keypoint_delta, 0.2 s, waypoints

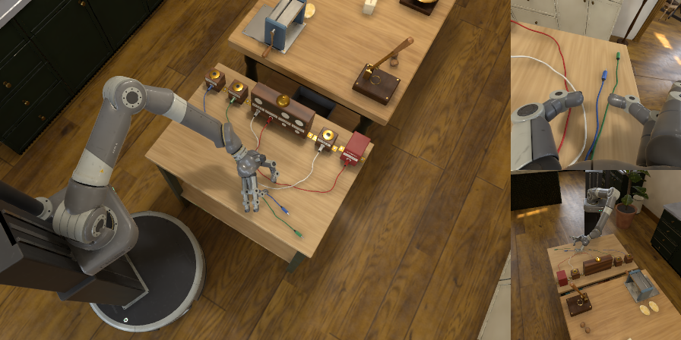R 64 1404 478, 63 57 -52, -53 -17 -83, 39, tips 0 -32 158, 30 125 156, 0 30 160, -30 125 157. Camera 1466, 0 93 36, 100 0 0

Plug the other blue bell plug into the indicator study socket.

R527506476490502479471503482t500500500i500500500m500500500r500500500
